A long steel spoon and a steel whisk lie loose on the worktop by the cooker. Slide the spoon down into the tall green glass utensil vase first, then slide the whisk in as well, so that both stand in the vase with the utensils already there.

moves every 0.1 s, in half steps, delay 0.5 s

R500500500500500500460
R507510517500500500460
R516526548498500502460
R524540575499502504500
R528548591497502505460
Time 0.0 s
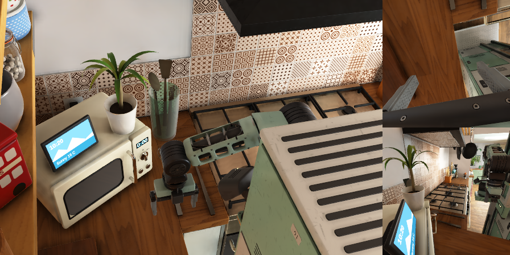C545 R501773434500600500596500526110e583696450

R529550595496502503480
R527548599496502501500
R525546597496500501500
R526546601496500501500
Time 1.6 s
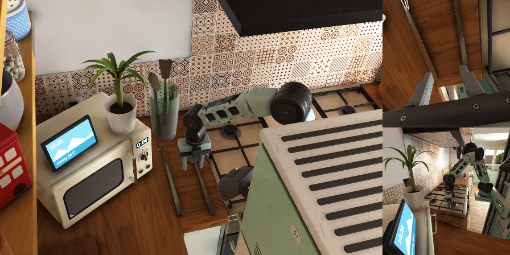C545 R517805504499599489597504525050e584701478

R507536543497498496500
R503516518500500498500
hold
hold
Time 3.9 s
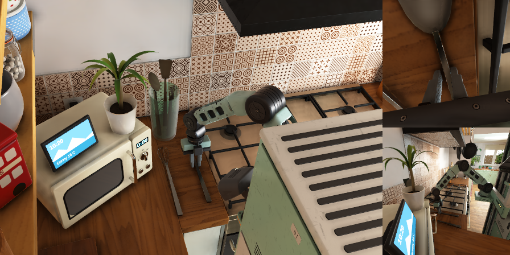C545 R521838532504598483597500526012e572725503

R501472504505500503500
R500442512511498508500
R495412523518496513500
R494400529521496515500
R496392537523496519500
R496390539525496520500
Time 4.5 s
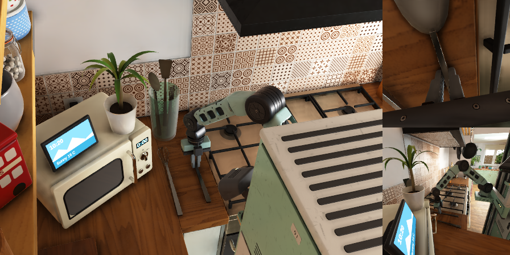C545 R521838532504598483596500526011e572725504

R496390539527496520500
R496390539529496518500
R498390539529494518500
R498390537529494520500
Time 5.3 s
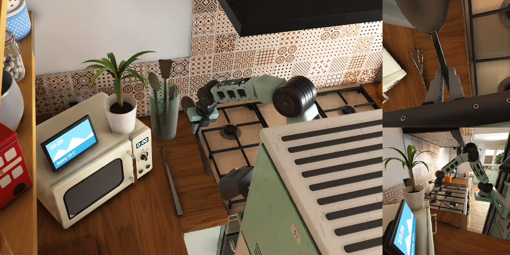C545 R519797546481597515593513534011e588703489

R498386537533492519500
R496386541533492519500
R495388543531492517500
R491388546531492516500
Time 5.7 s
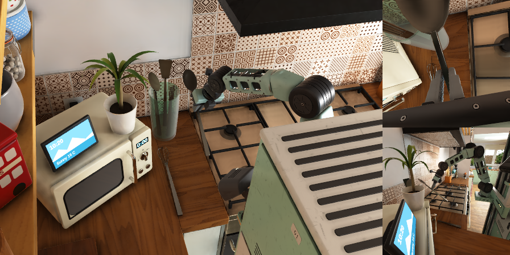C545 R519774554466588534589518542011e598695480

R485392549531492516500
R480398554528492514500
R473402561526492512500
R465408564524492510500
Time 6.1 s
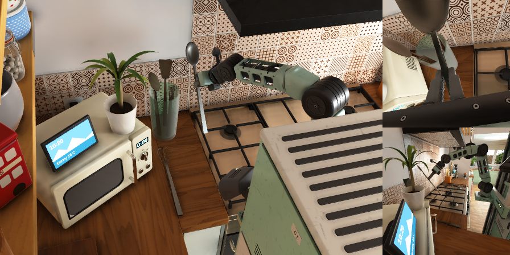C545 R519751562453572551584519551011e605691474

R453420566520494509500
R441432566517494507500
R426458558513494506500
R420482549511496506500
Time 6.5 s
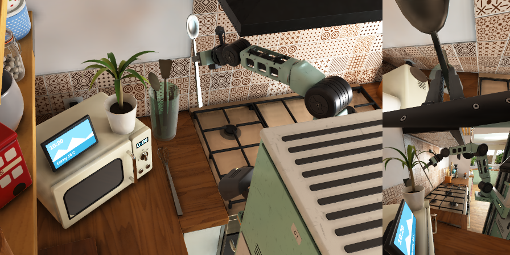C545 R515729574443555561579516559011e607691475

R430498533509498505500
R447502522507498503500
R471500510
R490500502
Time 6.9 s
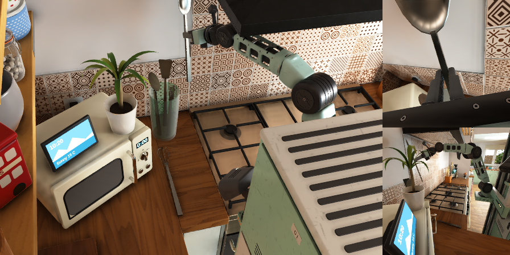C545 R505714588437543565575512565011e601697486

hold
hold
R524494486498500500500
R549494474496502499500
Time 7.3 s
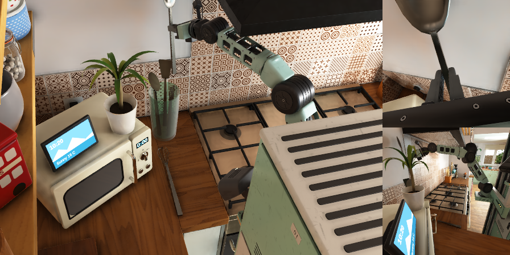C545 R491714595435539565574510567011e589707496

R572502457495502497500
R579524445491504495500
R575544436489504496500
R562562432487504494500
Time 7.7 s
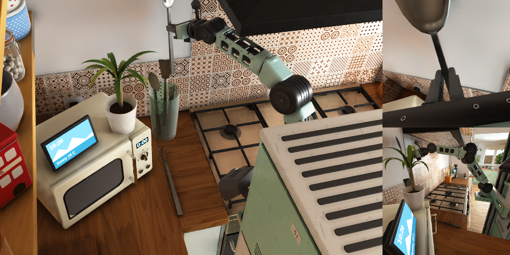C545 R491714595435539565574510567011e588708497

R548576430485506492500
R540584431483506493500
R530588433480506491500
R526592435478506489500
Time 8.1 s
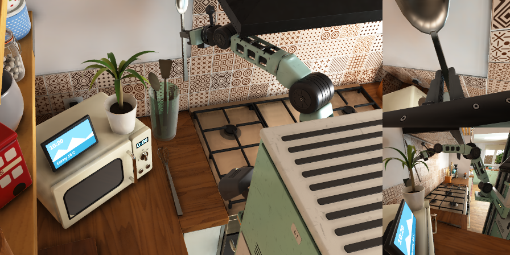C545 R506717586437543565575512565011e599698487

R521594436478508489500
R519596436476508488500
R515598437474506486500
R513598439472506486500
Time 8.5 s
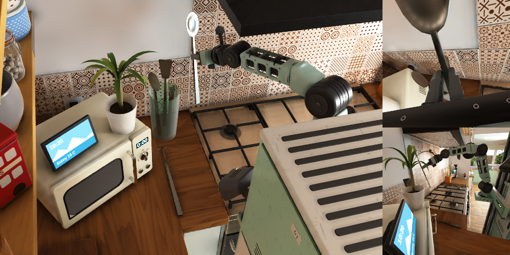C545 R516733572442552562578515560011e607691475

R509602440471508484500
R507600440471508482500
R507602440469506483500
R507600442467506483500
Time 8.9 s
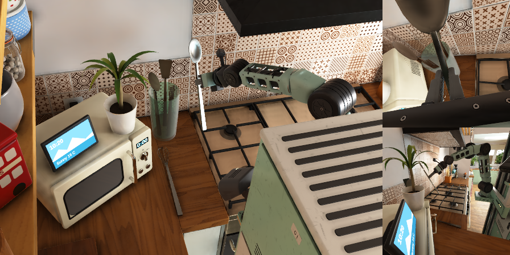C545 R520753559450566555583518553011e608689470

R507600442467506481500
R505600443468506479500
R504598445468506479500
R504596447468506479500
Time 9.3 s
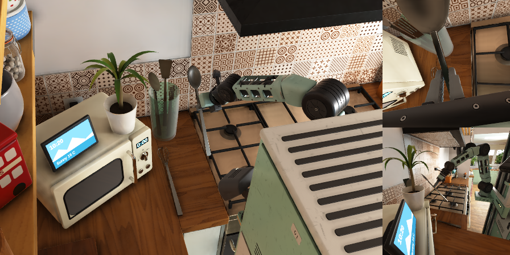C545 R522774547461582542587519545011e604691471

R506596448468506479500
R506598448468506479500
R504598449471504480500
R505594451473504480500
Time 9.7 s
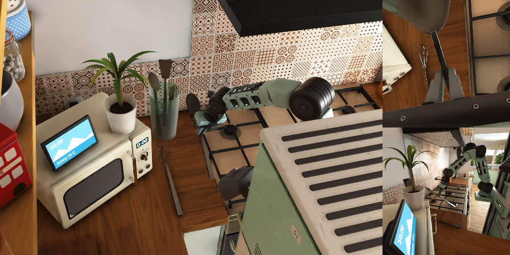C545 R523796536475594523592515537011e597694477

R506586459477504481500
R505574467479504485500
R503558477486502490500
R502542488491502493523
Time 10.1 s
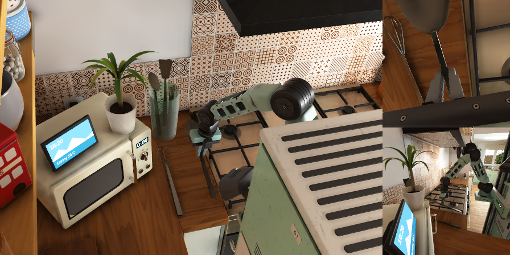C545 R525816525491600502595508530011e586702485

R499522492
hold
hold
hold
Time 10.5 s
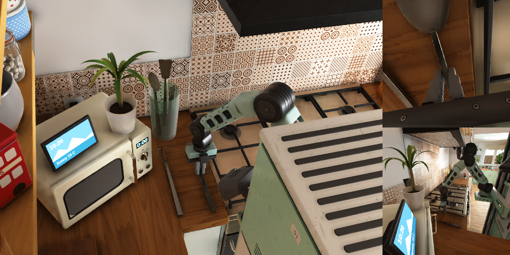C545 R526834518503599486596501527011e576713494

hold
R502498500
R499496506
R497492517
